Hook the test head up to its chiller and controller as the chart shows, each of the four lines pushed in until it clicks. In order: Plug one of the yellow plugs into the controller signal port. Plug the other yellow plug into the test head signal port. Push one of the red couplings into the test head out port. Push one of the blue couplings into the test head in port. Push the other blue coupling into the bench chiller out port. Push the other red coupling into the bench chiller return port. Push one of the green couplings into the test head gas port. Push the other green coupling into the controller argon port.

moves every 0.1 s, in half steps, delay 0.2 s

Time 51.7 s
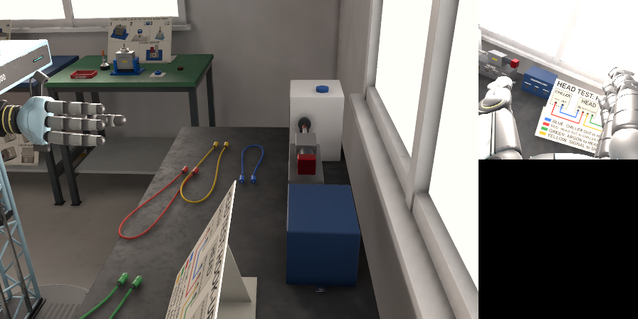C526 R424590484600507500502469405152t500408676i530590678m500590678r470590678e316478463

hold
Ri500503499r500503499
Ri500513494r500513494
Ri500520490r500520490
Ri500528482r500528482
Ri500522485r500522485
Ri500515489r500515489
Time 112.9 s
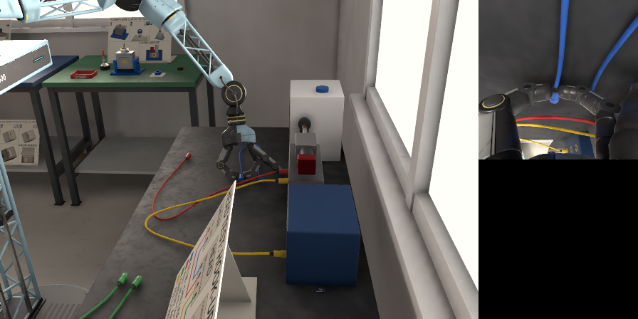C526 R494685599507593464600495506007t500479656i530624658m500509659r470626655e411538645

R504478570498486501500
R506486585498476501500
R508488595500468500500e469496533
R511490596502462499500e473496529
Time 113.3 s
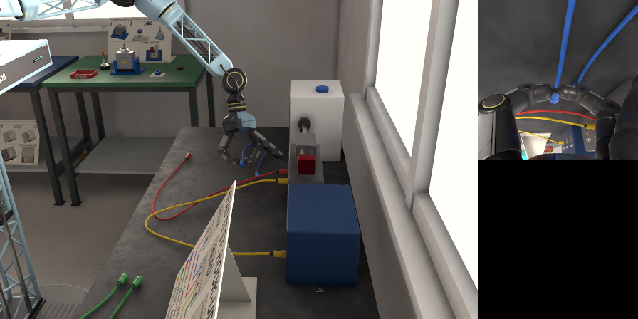C526 R495678611509592463599495510007t500479656i530624658m500509659r470626655e406535652

R513494590503458501500
R517496584503454501500
R517496580503450501500
R519496575503446501500
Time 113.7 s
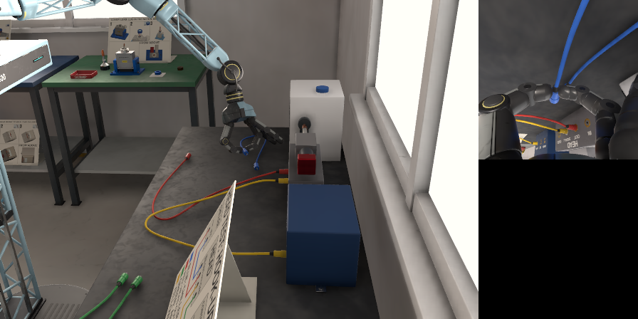C526 R498676631517593467593495536007t500479656i530624658m500509659r470626655e400534657

R524496570503442501500
R529494562503436501500
R529494553503432501500
R530496544503432501500
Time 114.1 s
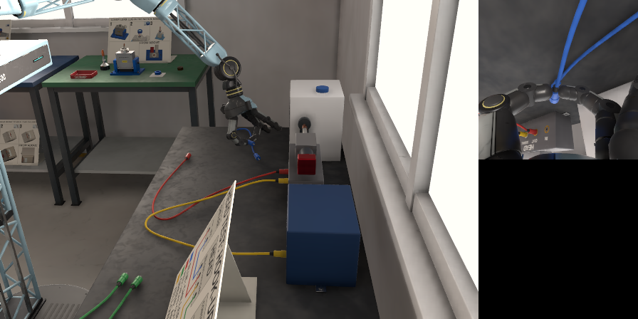C526 R502676648527593476572496569007t500479656i530624658m500509659r470626655e401530656

R532496534504432500500
R534496522504432500500
R536496513504432498500
R533496501503440497500
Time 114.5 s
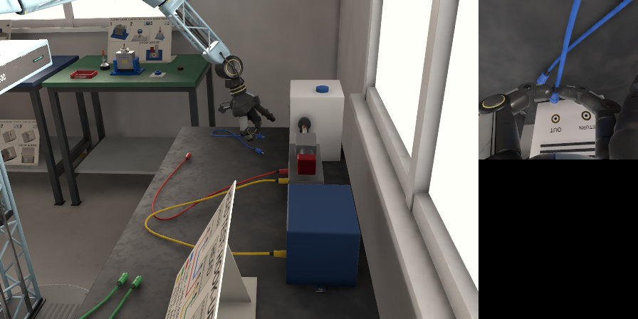C526 R509675658534594492530497595007t500479656i530624658m500510659r470626655e409525646

R528496490505448496500
R525498472505460496500
R522498449503470497500
R513500420499488498500
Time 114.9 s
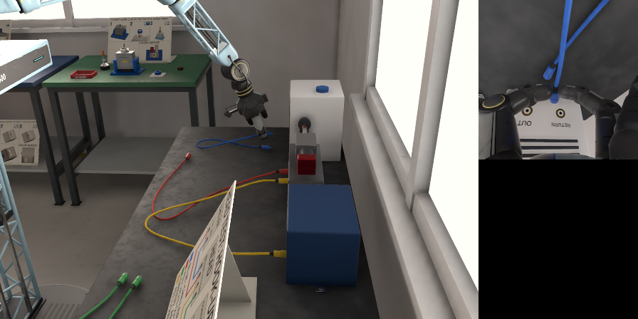C526 R515675660535593509486496599007t500479656i530624658m500510659r470626655e421522627

R509500396497504497500
R500502380493514499500
R498504374487522501500
R498504374482526499500
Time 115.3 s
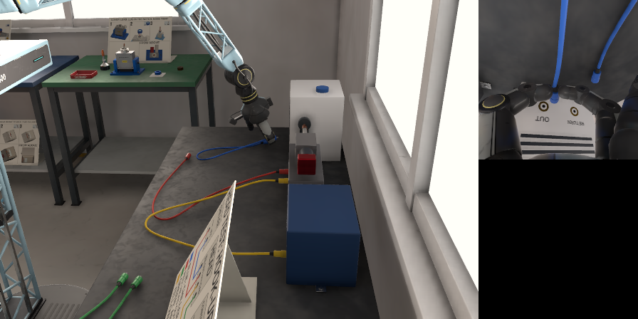C526 R519675645536593512475498597007t500479656i530624658m500509659r470626655e427519612

R498504383480528498500e479502553
R499504396480526500500e480516559
R501506412482522499500e480522554
R502506434484518498500
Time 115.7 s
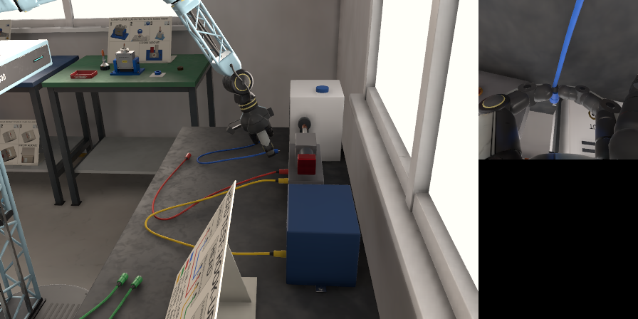C526 R518676619537593496491508599007t500479656i530624658m500510659r470626655e426517614

R500504454487514499500
R501502471491508500500
R499502483494506501500
R500502489
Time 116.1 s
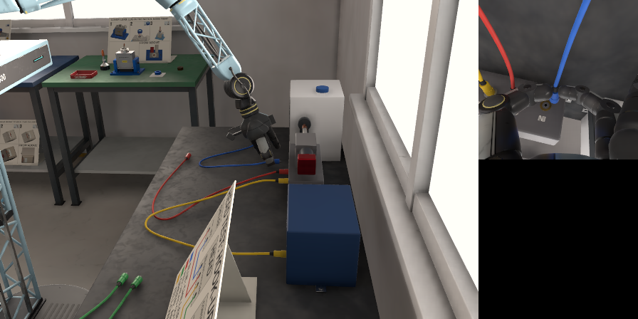C526 R519676603536591482505518598007t500479656i530624658m500510659r470626655e423521622

hold
hold
hold
hold
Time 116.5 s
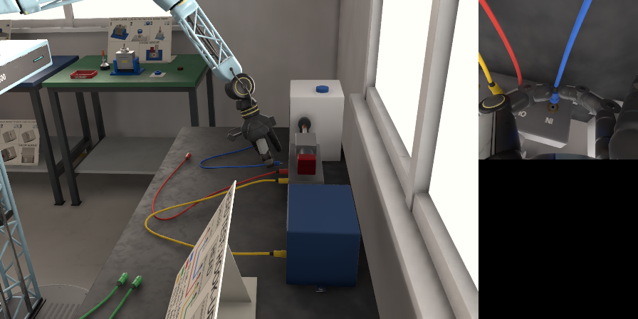C526 R519677601535591478507520598007t500479656i530624658m500510659r470626655e423523624

hold
R502498499
R506498498
R507498497
R510498498
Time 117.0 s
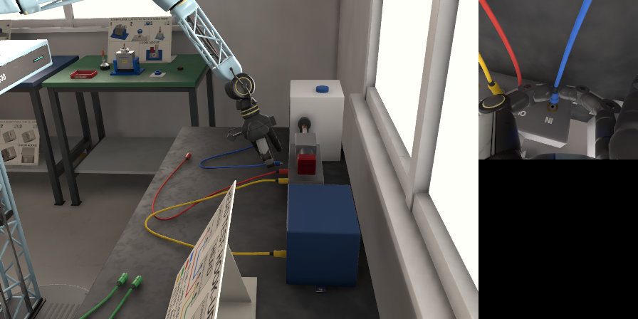C526 R519677601536591478507521598007t500479656i530624658m500510659r470626655e423523624

R510498498498498501500
R510498498
R510498498500500500500
R510498498
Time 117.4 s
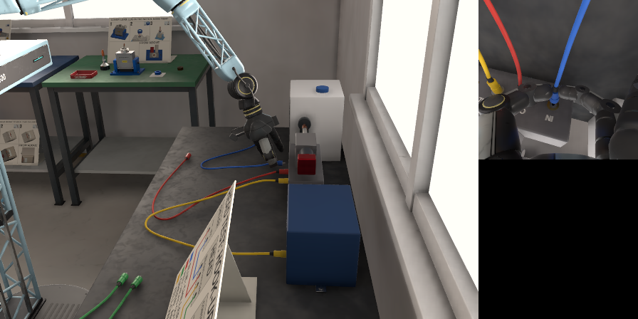C526 R521676601535591478506521597007t500479656i530624658m500510659r470626655e423524623

R510498498
R510498498
R510498498
R510498498500498500500
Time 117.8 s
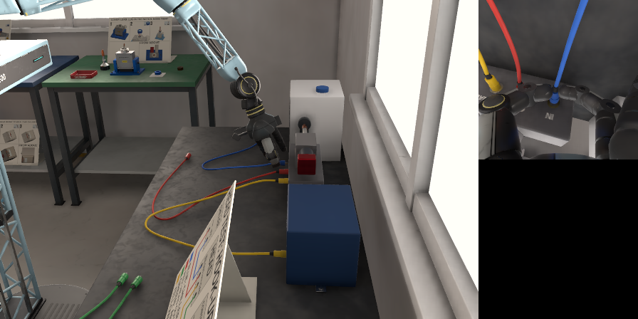C526 R523676600535591478507521598007t500479656i530624658m500510659r470626655e424525622

R511498500
R513498501500496500500
R515496500
R517496499502494499500
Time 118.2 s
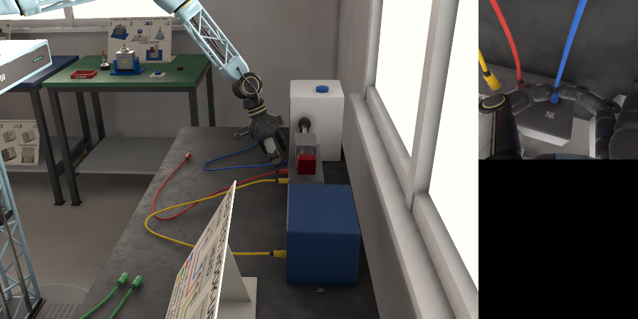C526 R525676600535591478506521598007t500479657i530624658m500510659r470626655e425525621

R520498500
R524496500
R524496500
R524496500
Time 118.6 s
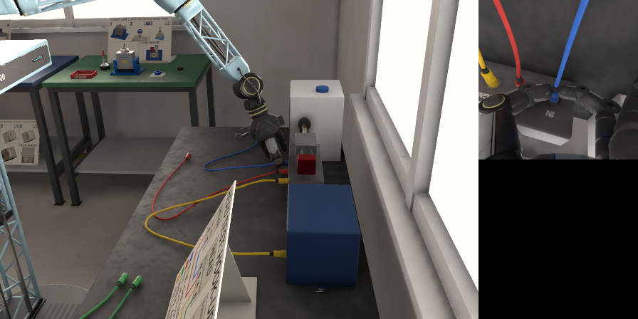C526 R526676600536591480503521598007t500479657i530624658m500509659r470626655e425525619

R526496500
hold
hold
R516496502i500501499r500499500
R510496502
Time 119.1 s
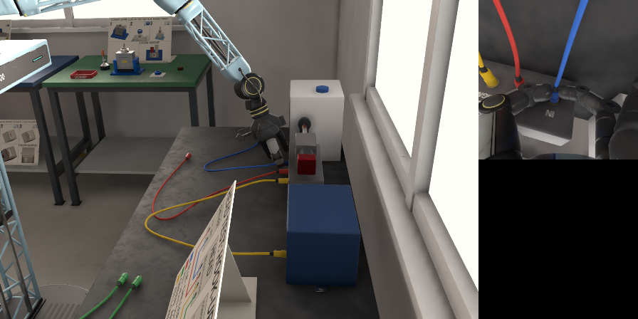C526 R526676600536591479504521598007t500479656i530624658m500510659r470627655e426526619

R503496503
R499496503
R498496501r500501500
R498496501
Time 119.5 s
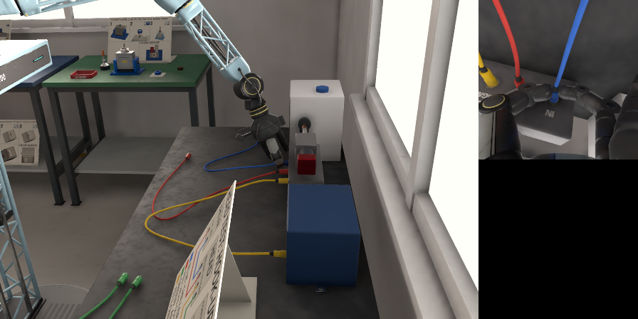C526 R526676600536591480503521598007t500479657i530623659m500509659r470625655e426525619

hold
hold
R496498502
hold
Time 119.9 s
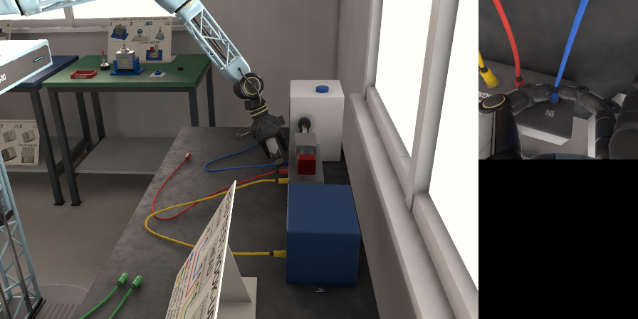C526 R526676600536591480503521598007t500479657i530623659m500509660r470627655e426525619

hold
Rt500510495i500501499m500484490
Rt500500499i500501500m500499500
Rt500499500m500499500
Ri500501500m500500499
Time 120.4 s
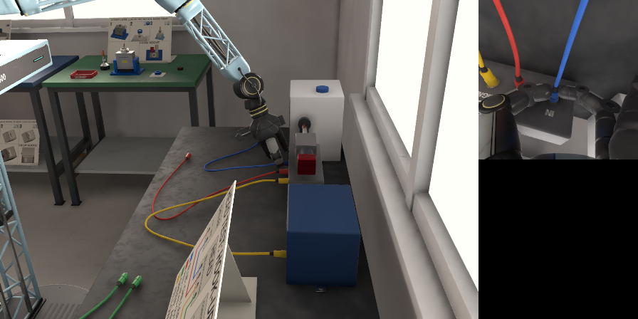C526 R526676600536591480503520598007t500479657i530622659m500510660r470627655e426525619

Rt500500499i500499501m500500499
Rt500499499m500501499
Rt500496499i500499501m500505499
Rt500493500i500503497m500512499r500499501
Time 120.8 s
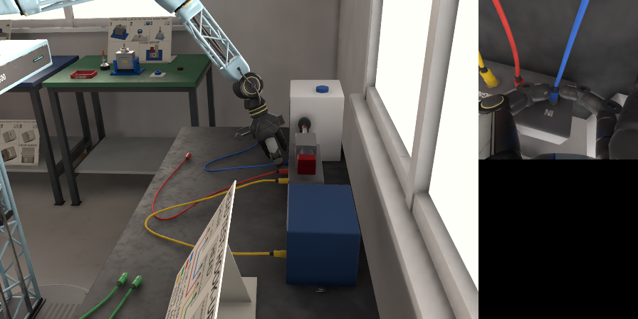C526 R526676600536591480503520598011t500477657i530623659m500511661r470627655e425525619

Rt500495501m500511500
Rt500499501m500507500
Rt500502501i500504496m500502501r500499501
Rt500503500
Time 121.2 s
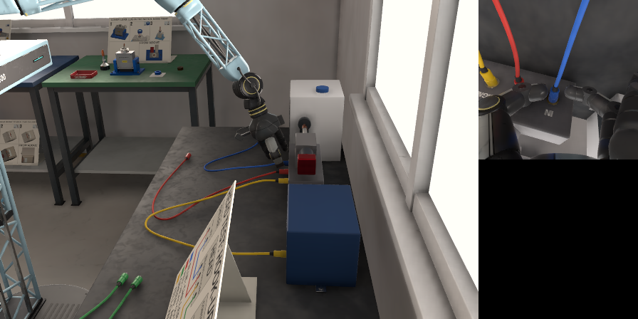C526 R526676600536591480503521598027t500471657i530621661m500521660r470626656e425525619

Rt500503500
Rt500503500m500499500
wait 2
R496486502t500498500m500502499
R493470503t500498500
R488452507500498500500m500502500
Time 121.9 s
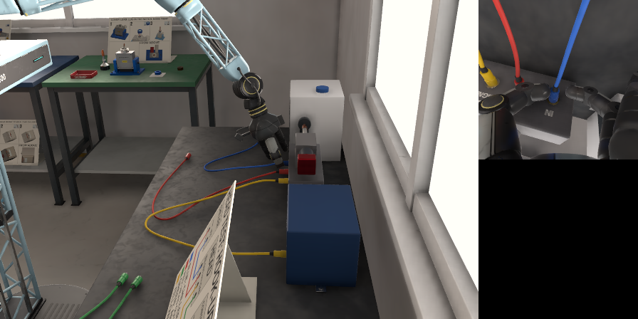C526 R526676600536591480503521598023t500476658i530621661m500522660r470625657e425525619

R481440512501496502500
R465428530502486506500
R449424548504474509500
R444430572507464512500
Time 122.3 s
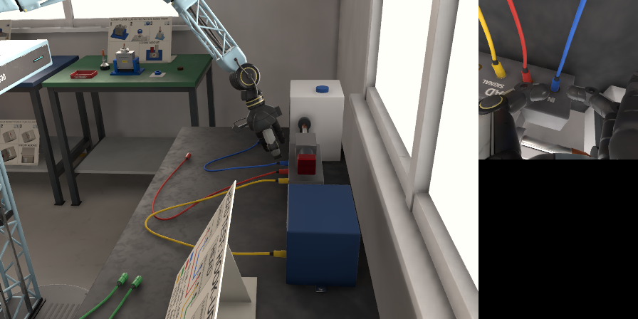C526 R523667602536591481501520598026t500474658i530621661m500524660r470625657e423515620

R451444593511456515500
R467464610513448514500
R482480619514446512500e517486434
R493496625514444507500
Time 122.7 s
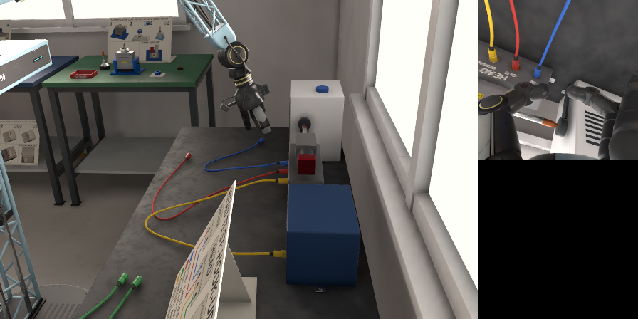C526 R512653616533594494476515596027t500474658i530621661m500524660r470625657e419496612

R496512628516444506500
R501528624518446505500
R506544615519448503500
R507564597518454501500
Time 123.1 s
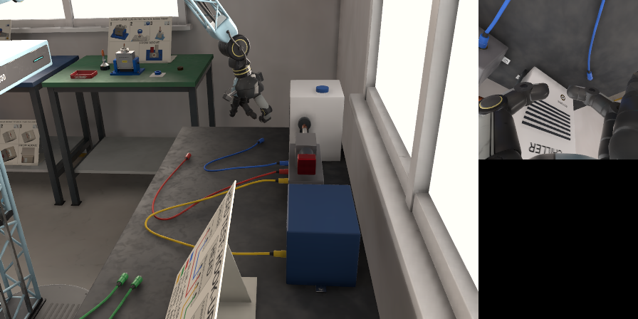C526 R509652643525596513440505580027t500474658i530621661m500524660r470625657e424497601

R505578578516462502500
R504578555513472501500
R504570535510482498500
R502554519508490499500
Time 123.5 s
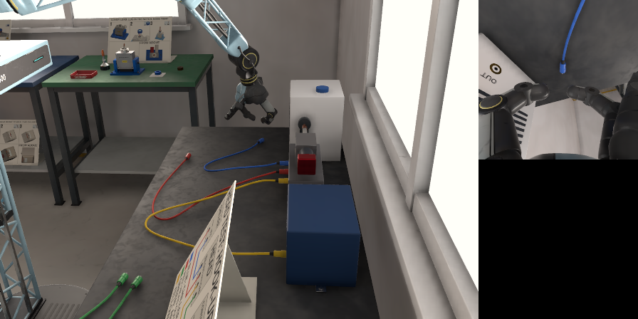C526 R510664665516594530417496555027t500474658i530621661m500524660r470625657e433518592

R499538509
R500520500502498499500
hold
hold
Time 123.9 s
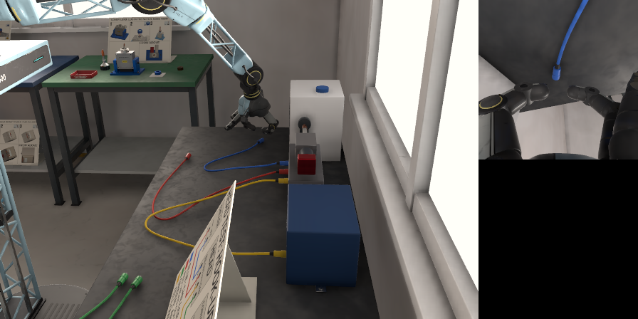C526 R510675670513593536412494547027t500474658i530621661m500524660r470625657e436533590

hold
R500516500
R500530500498500501500
R498546501
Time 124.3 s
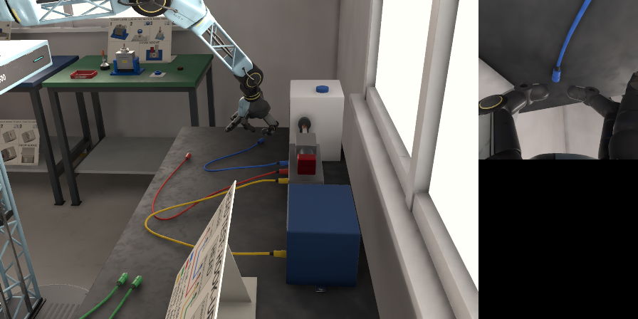C526 R510676670513592536412494547027t500474658i530621661m500524660r470625657e436534590

R500546500497500499500
R497542499
R500528500
R499516498500500500500
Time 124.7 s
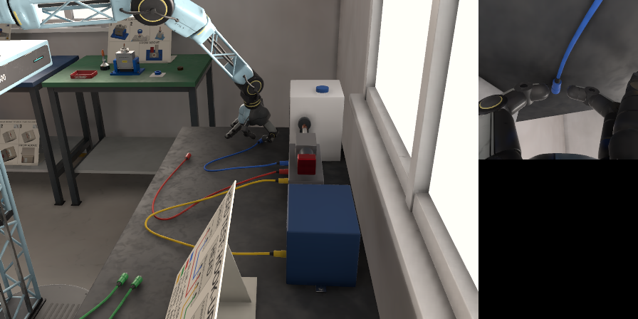C526 R510685670512593535412494546027t500474658i530621661m500524660r470625657e436541592

Ri500506494
R498506501i500507494
Rt500499501
Rt500501502i500502498m500498500
